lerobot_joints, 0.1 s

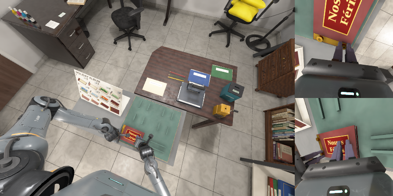R joints -22 3 -45 86 7 -35 -141, 212 94 53, 32 44 -84, -1 -88 -47, 14. L joints 36 50 -110 104 -29 -44 -137, 172 240 50, 0 0 -100, -99 -15 0, 14. Torso joints 632. Base. Camera 212 20 979, 34 13 -93, 35 -94 0
{"right_j1.pos": -22.3, "right_j2.pos": 2.7, "right_j3.pos": -44.7, "right_j4.pos": 85.6, "right_j5.pos": 6.6, "right_j6.pos": -35.1, "right_j7.pos": -141.0, "right_grip.pos": 14, "left_j1.pos": 36.3, "left_j2.pos": 49.8, "left_j3.pos": -109.8, "left_j4.pos": 104.2, "left_j5.pos": -28.8, "left_j6.pos": -44.3, "left_j7.pos": -137.1, "left_grip.pos": 15, "t1.pos": 632.2, "forward.pos": 0.0, "left.pos": 0.0, "turn_left.pos": 0.0}

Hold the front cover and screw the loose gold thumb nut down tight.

{"right_j1.pos": -22.2, "right_j2.pos": 2.6, "right_j3.pos": -44.7, "right_j4.pos": 85.2, "right_j5.pos": 6.4, "right_j6.pos": -34.8, "right_j7.pos": -140.9, "right_grip.pos": 15, "left_j1.pos": 30.5, "left_j2.pos": 51.1, "left_j3.pos": -102.2, "left_j4.pos": 104.2, "left_j5.pos": -30.2, "left_j6.pos": -45.5, "left_j7.pos": -114.9, "left_grip.pos": 29, "t1.pos": 632.1, "forward.pos": 0.0, "left.pos": 0.1, "turn_left.pos": 0.0}
